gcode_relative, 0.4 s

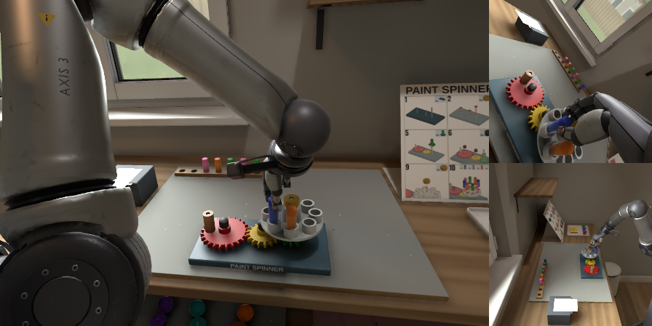R 269 -413 146, 6 1 -100, 98 -20 6, 11, tips 12 28 105, 20 53 105, 5 50 105, -8 35 49. Base. Camera -146 -245 435, 87 -25 -43, -30 -95 -6

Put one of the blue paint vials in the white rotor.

G91 G1 X0.0 Y0.1 Z-5.1 A0.0 B0.0 C0.0 S0.0
